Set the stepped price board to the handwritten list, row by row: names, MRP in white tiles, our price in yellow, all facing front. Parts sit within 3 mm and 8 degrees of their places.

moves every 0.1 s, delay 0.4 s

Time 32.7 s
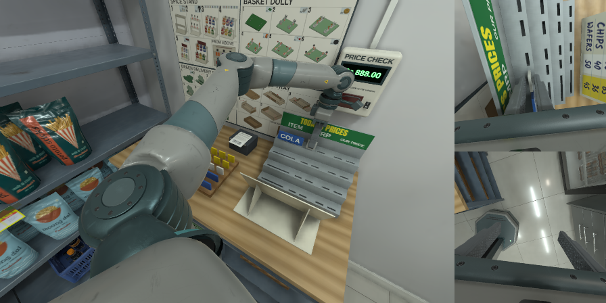C541 R639575205500600500555500417128e603488130 L587617398500600499447499415018e503541385 E557541

L487468499e490482500
L474462498500500500503e476479503
L455473498e457488509
L439492497500500500500e443498512
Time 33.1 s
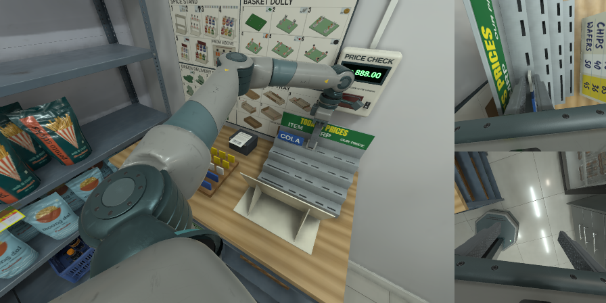C541 R639575205500600500555500417128e603488130 L587615398500600500447499415018e503540385 E557541

L431511497
L429522497
L429527497
L430528496499500500503
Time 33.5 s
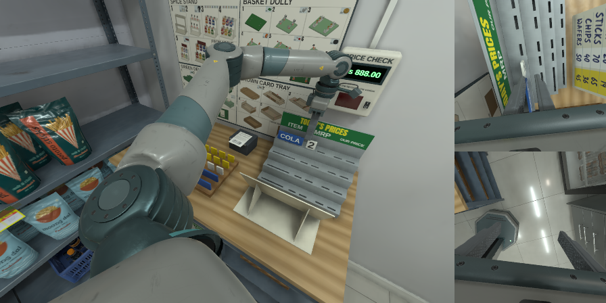C541 R639575205500600500555500417128e602488130 L576606397500600500447500415021e491536387 E557541

L430529495
L430529495
L429529496e436519492
L429529496500500501500e435517488
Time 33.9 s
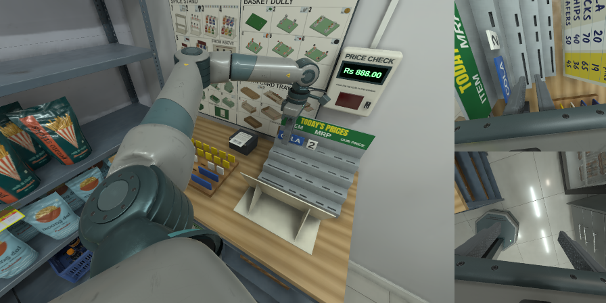C541 R639575205500600500555500417128e603488130 L554613396500600500446501416022e468541389 E557541

L430528496
L430528495
L431529495500500500503
L431529495
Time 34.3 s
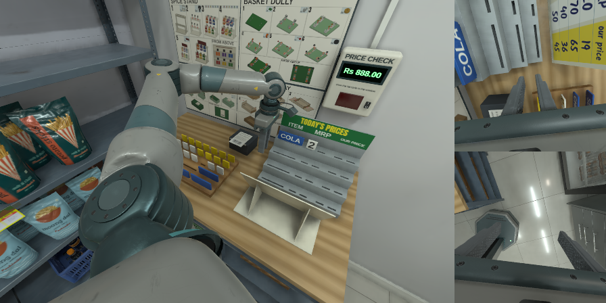C541 R639575205500600500555500417128e603488130 L531623395501600500447500415024e446547387 E557541

L435529496
L441527497
L456524497
R500500499 L472519498
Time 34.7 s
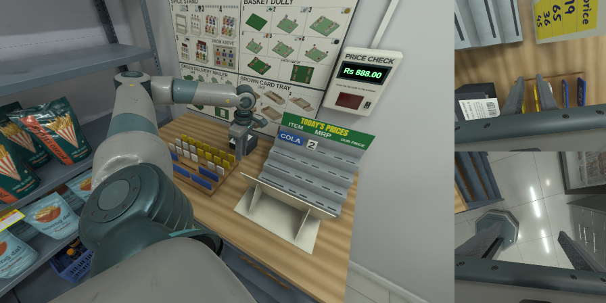C541 R639575205500600500555500417128e603488130 L509633394501600500446501416027e425555380 E557541

L486512498500500501500
hold
hold
hold
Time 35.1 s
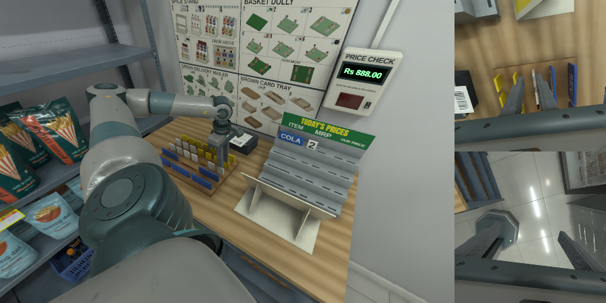C541 R640575205500600500555500417128e604488130 L493641393501600500447501415027e412559372 E557541

hold
L499507499
L499514499
L499520499
L500519499
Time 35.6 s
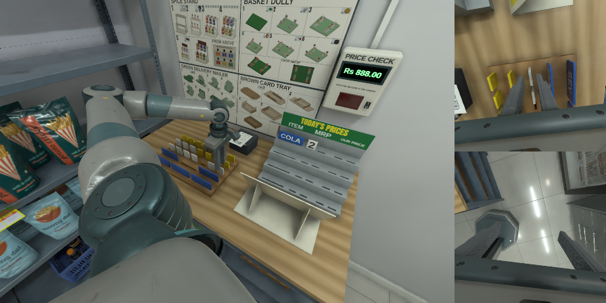C541 R640575205500600500555500417128e603488130 L491643393500600500447500416027e411559371 E557541

L500514499
hold
hold
L499499499500500500473
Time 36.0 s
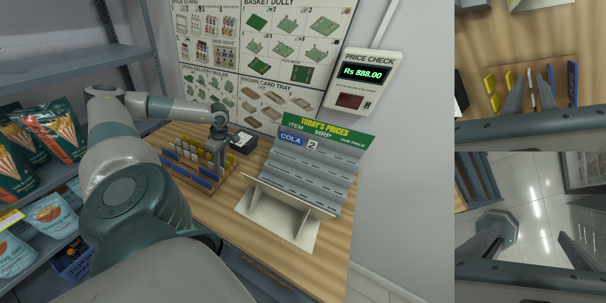C541 R640575205500600500555500417128e603488130 L491648393500600500447500416027e412559372 E557541

hold
hold
hold
L500498499
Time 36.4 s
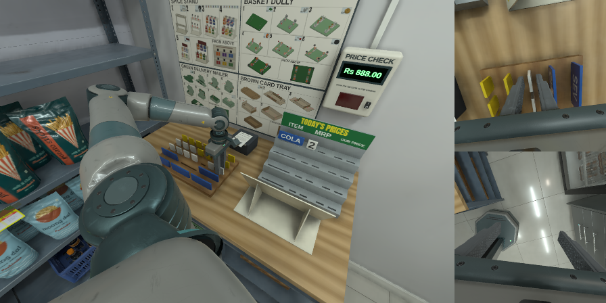C541 R640575205500600500555500417128e603488130 L492650393500600500447500416025e413559372 E557541

L500490499
L500481499
L502467499
L505458498500499500500
L510459499500494500500
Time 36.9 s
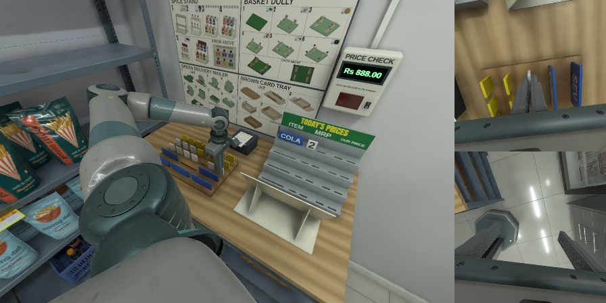C541 R640575205500600500555500417128e603488130 L491650393500600500447500416005e412559372 E557541

L513466498500489500500
L516474499500483500500
L518478499500479500500
L520481499500476500500
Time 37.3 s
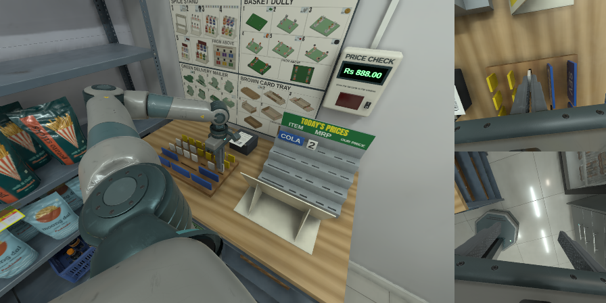C541 R640575205500600500555500417128e604488130 L493640393500600500447500415005e411558372 E557541

L524482498500475500500
L527483498500475500500
L529483498500475500500
L531483499500476500500e531489514
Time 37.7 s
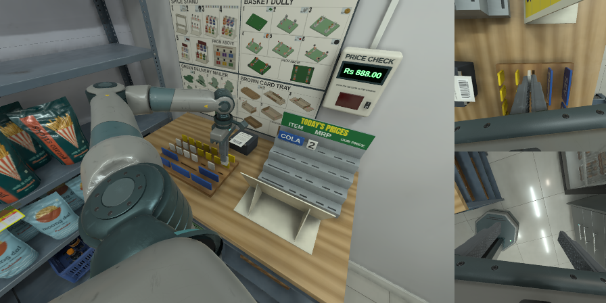C541 R640575205500600500555500417128e603488130 L498632393500600500464500407005e416557374 E557541

L532484499500476500500e532487514
L532485499500476500500e532486513
L531487498500475500500
L530487498501475499500
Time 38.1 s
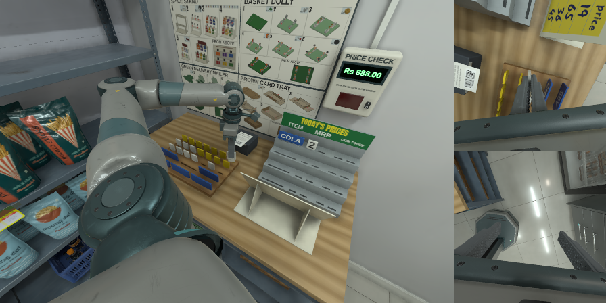C541 R640575205500600500555500417128e603488130 L507626393500600500492500400005e424554379 E557541

L529487498501475500500
L528488498500475500500
L528488498500475500500
L529488499500475499500
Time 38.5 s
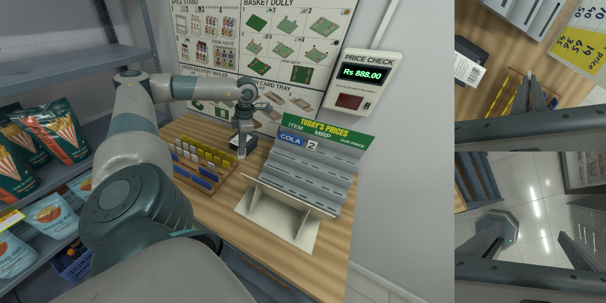C541 R639576205500600500555500417128e603488130 L517622393500600499519500402005e434551383 E557541

L529488499501475499500
L529488498500475500500e530487506
L528488498500475500500
L529487498500475500500
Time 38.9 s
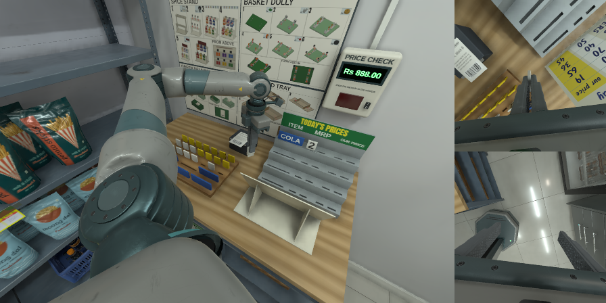C541 R639576205500600500555500417128e603488130 L526619392500600500546500411005e443548386 E557541

L529487499501475500500
L529488499501475500500
L528488499500475500500
L528488499500475499500
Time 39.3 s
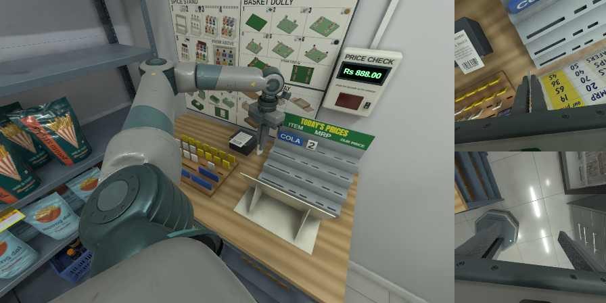C541 R639575205500600500555500417128e603488130 L536615392500600500569500428005e452544388 E557541

L528487498500476499500
L529487498501476499500
L529487498501475500500
L529488499500475500500
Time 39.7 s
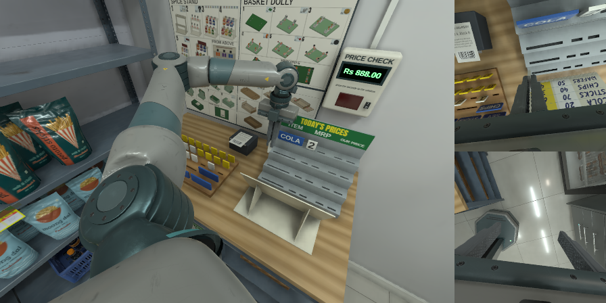C541 R639575205500600500555500417128e603488130 L545611393500600500587500450005e461541389 E557541

L529488499500475500500e532487497
L529488499500475500500e532489497
L528488498501475500500e532488496
L528487499501475500500
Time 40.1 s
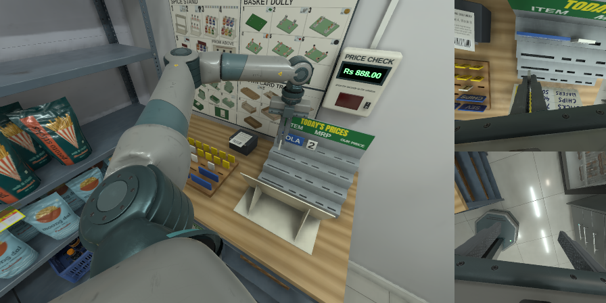C541 R639575205500600500555500417128e603488130 L555608392500600500597500476005e471538389 E557541

L528488499500475499500
L529487499500475499500
L529487498500475499500
L530488498501475500500
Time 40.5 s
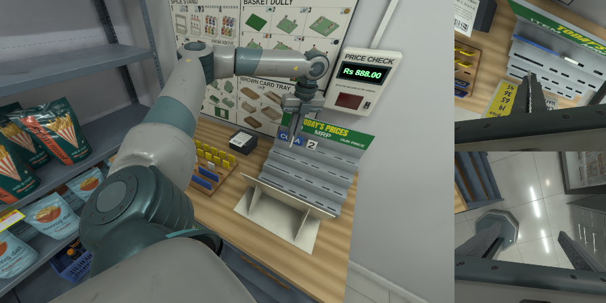C541 R639576205500600500555500417128e603488130 L564604392499600500600501505005e481535388 E557541

L530488499501476500500
L530490499500476500500
L528492499500476499500
L526494499500475499500
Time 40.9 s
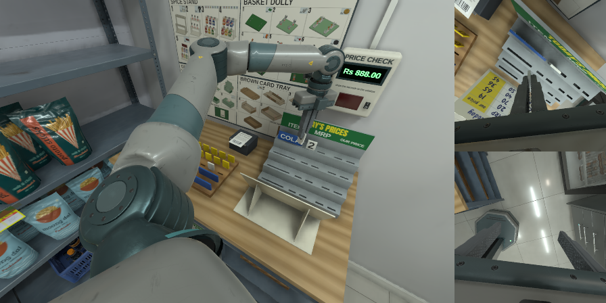C541 R639576205500600500555500417128e603488130 L574601392500600500594500533005e490532386 E557541

L523496499501475499500
L521499499501475500500
L519502499500476500500
L518506499500479500500e524500491
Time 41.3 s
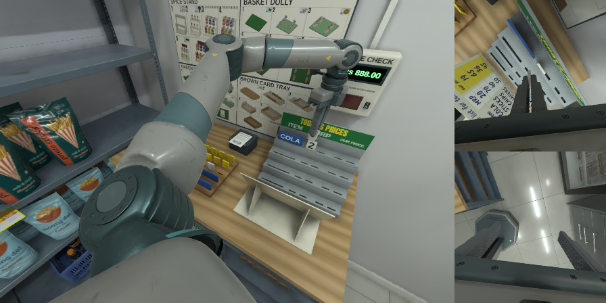C541 R639576205500600500555500417128e603488130 L584598392500600500582500557005e500530384 E557541

L517511499500484500500
L514523499500490500500
L511534499
L507536500
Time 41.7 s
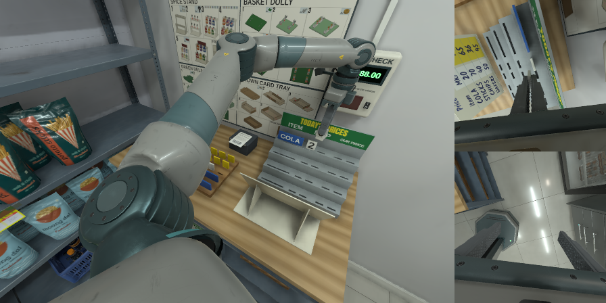C541 R639576205500600500555500417128e603488130 L591598392500600500563500578005e507530381 E557541

L503529500
L500517500
L498508499
hold
